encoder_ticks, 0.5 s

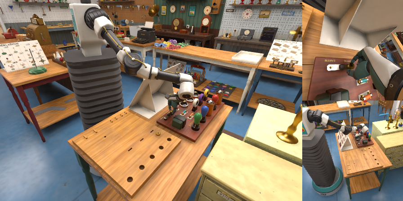R joints 17 50 49 82 -94 -114, 310 -544 30, 0 0 -100, 15 99 0, 14, tips 17 27 124, 15 67 125, 7 45 70, -10 42 62, -22 41 56. Torso joints 445. Base. Camera -219 -1184 597, 43 74 -51, 87 -50 1
2236,2618,2607,2986,979,749,14,17,27,124,15,67,125,7,45,70,-10,42,62,-22,41,56,445,0,0,2048

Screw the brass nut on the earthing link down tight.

2235,2618,2607,2986,979,749,1,1,37,123,29,58,124,7,45,70,-10,42,62,-21,41,55,445,0,0,2048
